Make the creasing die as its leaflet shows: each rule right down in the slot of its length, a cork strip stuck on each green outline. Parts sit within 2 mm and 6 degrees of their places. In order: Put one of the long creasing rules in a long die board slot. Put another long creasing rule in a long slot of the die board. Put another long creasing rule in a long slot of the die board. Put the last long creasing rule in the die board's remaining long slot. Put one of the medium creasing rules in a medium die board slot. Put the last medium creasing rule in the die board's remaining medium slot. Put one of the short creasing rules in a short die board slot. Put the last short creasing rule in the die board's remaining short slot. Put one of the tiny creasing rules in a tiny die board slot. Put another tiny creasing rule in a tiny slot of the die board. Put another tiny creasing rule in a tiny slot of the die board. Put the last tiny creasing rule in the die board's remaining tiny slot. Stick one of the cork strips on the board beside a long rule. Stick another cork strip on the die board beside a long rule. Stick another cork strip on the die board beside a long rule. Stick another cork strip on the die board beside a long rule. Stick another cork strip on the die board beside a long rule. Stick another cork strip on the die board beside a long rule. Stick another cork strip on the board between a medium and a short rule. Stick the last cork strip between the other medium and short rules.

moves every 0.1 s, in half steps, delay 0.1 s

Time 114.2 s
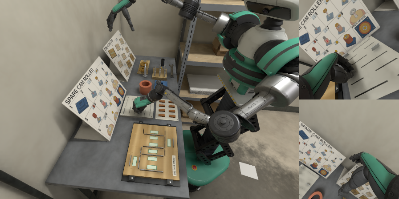C543 R463556447503600499400503501096t515488623i521606624m504606625r487607622l472604602e556538484 L487655392490600499599510493000t515460624i524447625m506447626r490460564l479461557e567598322

L500496500r500500497l500500498
L500494500r500500497l500500498
L500490500
L500484500t502484494r500499497l500499498
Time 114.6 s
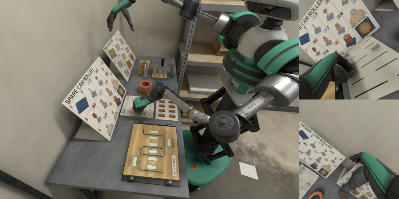C543 R463556447503600499400503501096t515488623i521606624m504606625r487607622l472604602e556538484 L487655392490600499599510493000t515460624i523447625m505448625r490460560l479461554e567598322

L501476498e494486493
L504464491
L507452477498500499500r499499499l500499499
L513452451496500500500
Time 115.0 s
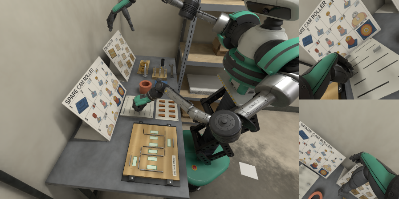C543 R463556447503600499400503501096t515488623i521606624m504606625r487607622l472604602e556538484 L487651392490599499599510493000t515459624i523447625m505448625r490459558l479460552e566595321

L518464421494500500500
L525484398491500501500r500499499l500499499
L527494392491500501500e545472423
L523504402494500500500
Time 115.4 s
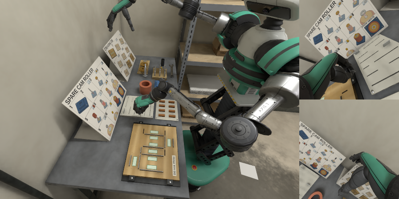C543 R463556447503600499400503501096t515488623i521606624m504606625r487607622l472604602e556538484 L490643380490599495599510492000t515459624i523447625m505448625r490459557l478459552e571591309

L519514417494500500500
L514524443
L508530469496500499500
L502528488
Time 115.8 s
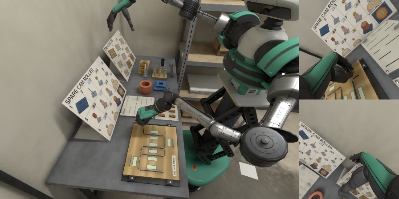C543 R463556447503600499400503501096t515488623i521606624m504606625r487607622l472604602e556538484 L494644362489599491599511492000t515459624i523447625m505448625r490458556l478458551e580587298

L501524498
L502516501
Lt501485494r500499500
hold
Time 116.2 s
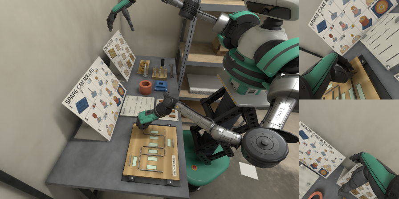C543 R463556447503600499400503501096t515488623i521606624m504606625r487607622l472604602e556538484 L495650359490599490599510492000t515459624i523447625m505448625r490458556l478458551e580589298

hold
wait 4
L499500502500502500500
L499502502500506500500
L499502502498508499500
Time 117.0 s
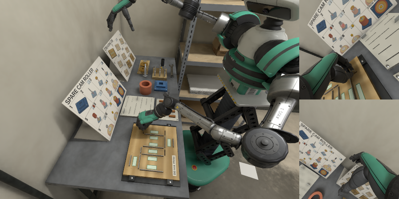C543 R463556447503600499400503501096t515488623i521606624m504606625r487607622l472604602e556538484 L495650359489599490599510491000t515459624i523447625m505448625r490457556l478458551e580589299

L500502500499508497500
L498502499499506497500
L498504499
L499504502
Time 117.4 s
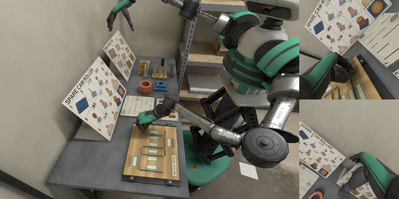C543 R463556447503600499400503501096t515488623i521606624m504606625r487607622l472604602e556538484 L494651359490599489599508486000t515459624i523447625m505448625r490457556l478458551e580588298

L499504502
L500504500502500501500
L500504500t500485494
L501504498506500500500
